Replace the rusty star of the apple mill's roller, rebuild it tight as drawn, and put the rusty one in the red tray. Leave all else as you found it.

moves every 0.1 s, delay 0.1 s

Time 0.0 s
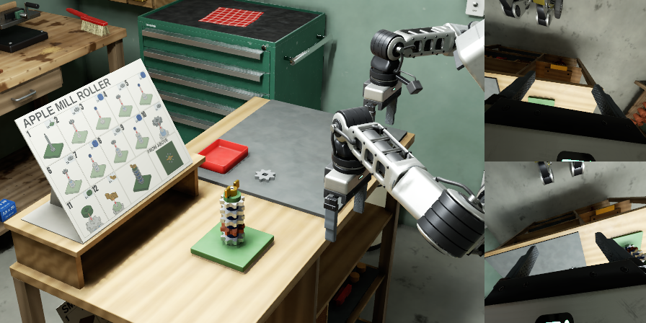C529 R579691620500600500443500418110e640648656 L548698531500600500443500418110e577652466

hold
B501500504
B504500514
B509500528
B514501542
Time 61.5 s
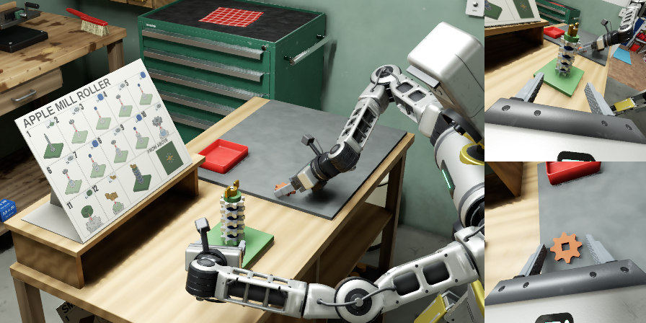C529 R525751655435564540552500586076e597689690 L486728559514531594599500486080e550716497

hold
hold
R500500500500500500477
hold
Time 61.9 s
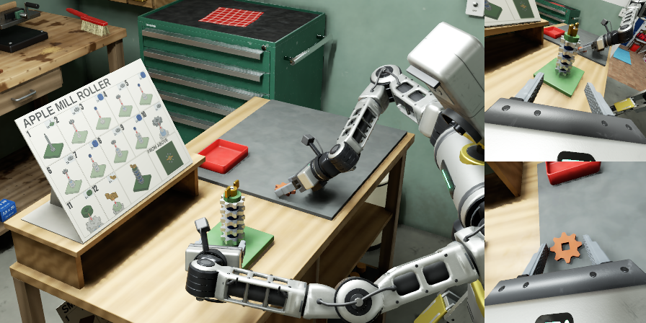C529 R525751655435564540552500585067e597689690 L486728559514531594599500486080e550716497

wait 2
R500499500
R500493500
R499485500
R496474503
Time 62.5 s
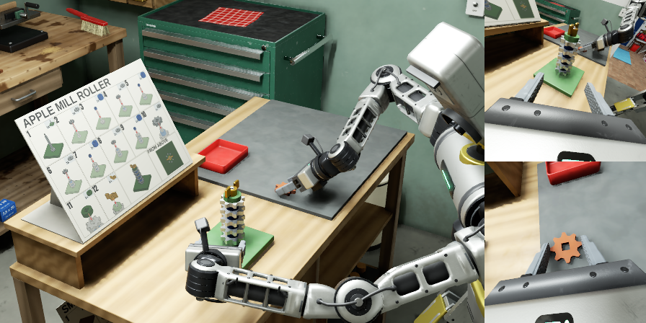C529 R525750655435564540552500585059e598688690 L486728559514531594599499486080e550716497

R492467508
R482474518
R472486527
R465495533
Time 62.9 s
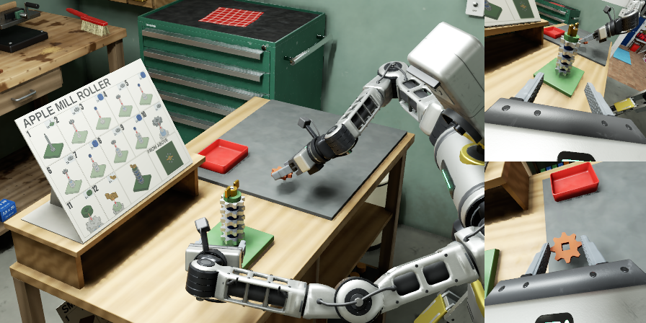C529 R521739659435565540552500585059e602686691 L486728559514531594599500486080e550716497

R463500536e493496497
R462502537
R462502537
R462503536
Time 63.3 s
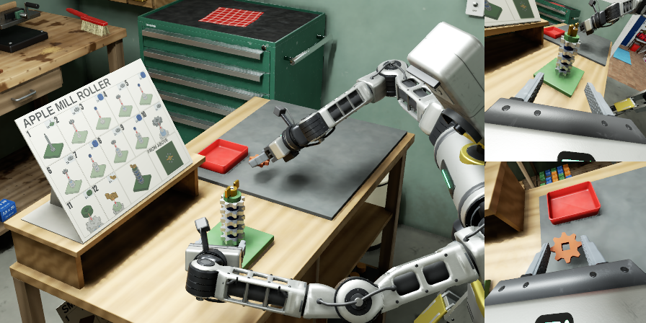C529 R505738674435565540552500585059e600685690 L486728559514531594599500486080e550716497

R462502536
R463503536
R465503534e476498488 L500500500
R473502526
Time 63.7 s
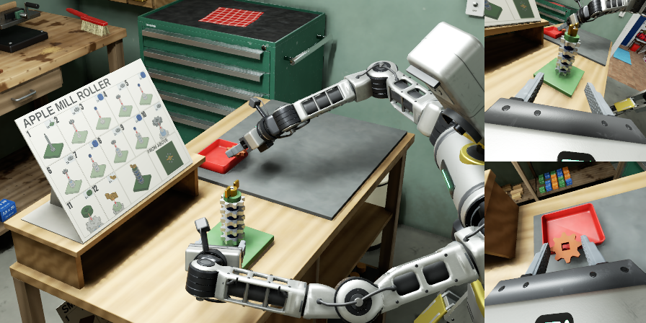C529 R488739690435565540552500585059e591685687 L486728559514531594599500486080e550716497

R481500518
R490500509
hold
hold
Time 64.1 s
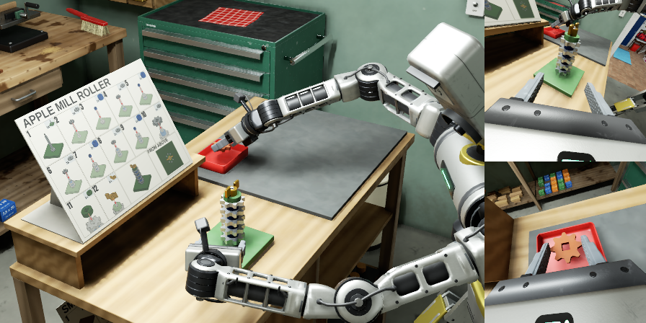C529 R480740699435565540552500585059e585685683 L486728559514531594599500486080e550716497

hold
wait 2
R501500500
hold
hold
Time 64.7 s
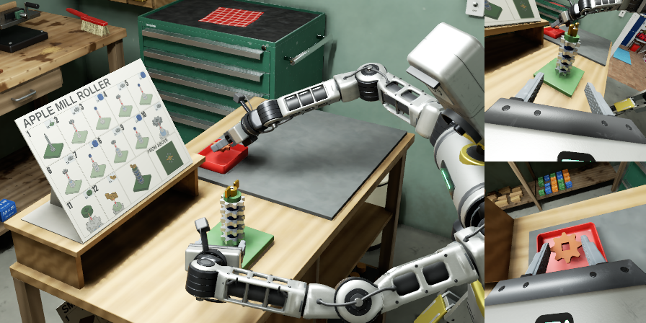C529 R480740698435564540552500585059e585685683 L486728559514531594599500486080e550716497

R500500499
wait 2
R500508501500499500500
R499517501500498501500
R499520501500498501500
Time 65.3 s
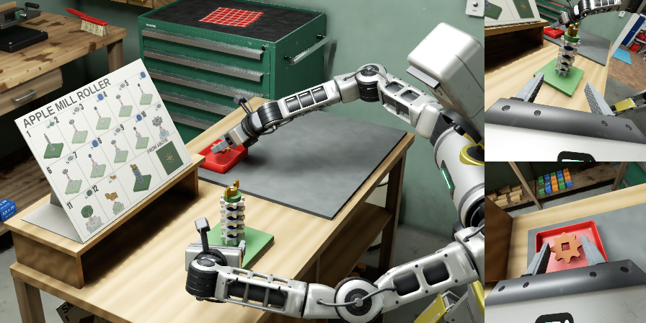C529 R480743698434565539551500586059e585685683 L486728559514531594599500486080e550716497

R500518500
R500513500
R500508500
hold
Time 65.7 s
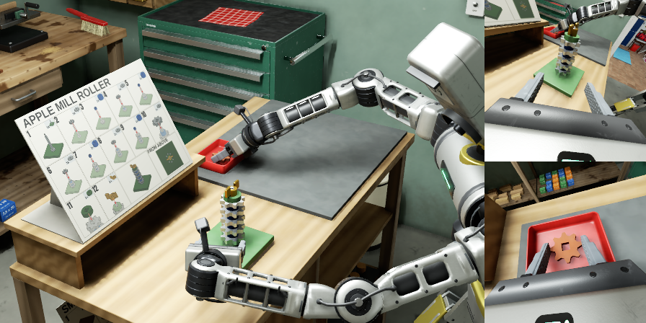C529 R479750699433564538550501587059e583689683 L486728559514531594599499486080e550716497

R501501500
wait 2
R500501501500500499513
hold
R500500500
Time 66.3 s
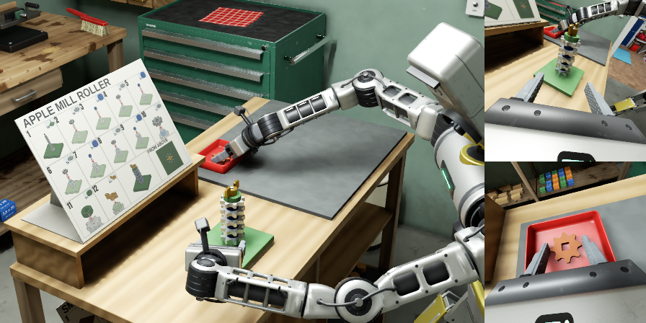C529 R479750698433564538550500587062e583689683 L486728559514531594599500486080e550716497

hold
R501494499
R503483498
R505472497e510487505
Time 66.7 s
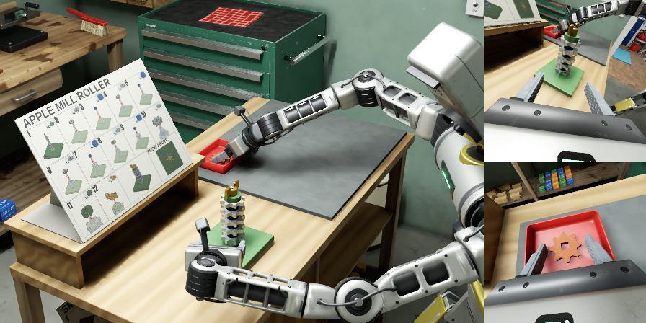C529 R480750699434565538550500587072e584689683 L486728559514531594599500486080e550716497

R506466497e511484505
R509464495
R515463492500500500500
R519464489
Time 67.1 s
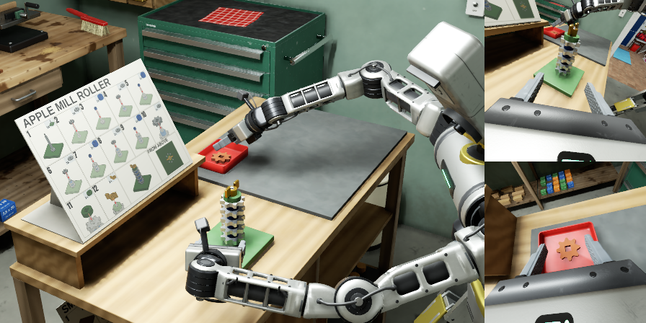C529 R482738697434564538550500587072e589683685 L486728559514531594599500486080e550716497

R522467487
R520474488
R514482491
R508491495
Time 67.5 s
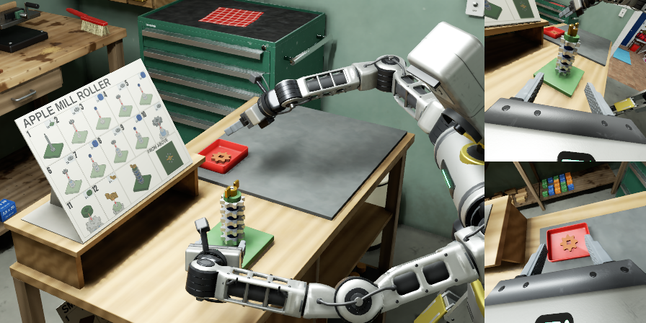C529 R491722692433564538550500587072e598681689 L486728559514531594599500486080e550716497

R503496498
hold
R500500500
hold
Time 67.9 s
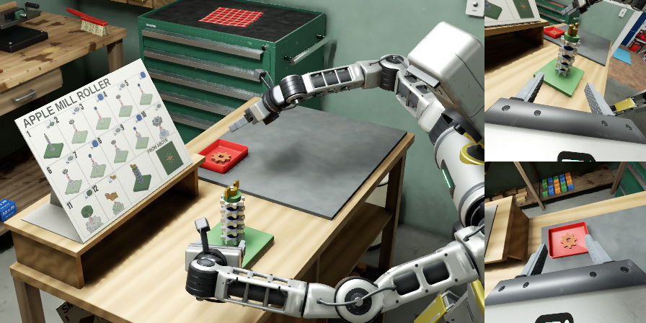C529 R494719691434564538550500587072e599681690 L486728559514531594599500486080e550716497

hold
hold
hold
hold
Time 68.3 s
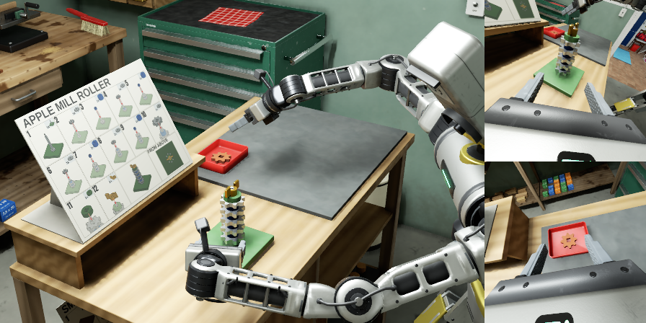C529 R494719691434564538550500587072e599681690 L486728559514531594599500486080e550716497

hold
hold
hold
hold
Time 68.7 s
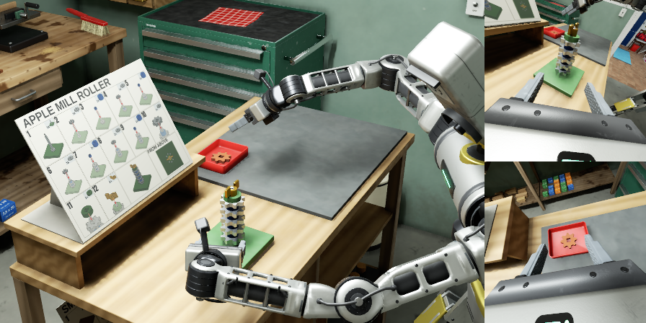C529 R494719691434564538550500587072e599681690 L486728559514531594599500486080e550716497

done
